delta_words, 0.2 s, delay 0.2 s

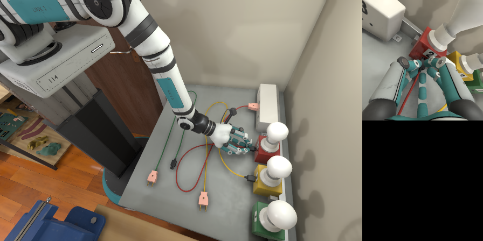R 166 587 312, 83 49 -26, -42 27 -86, 21, tips 0 -17 147, 18 -6 146, 11 15 147, -12 16 147, -18 -6 147. Camera 633, -12 78 62, 99 15 0

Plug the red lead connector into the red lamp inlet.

R right 3 down 1 near 1 close 7t500502500i496501499m497496499r503495499l505501499
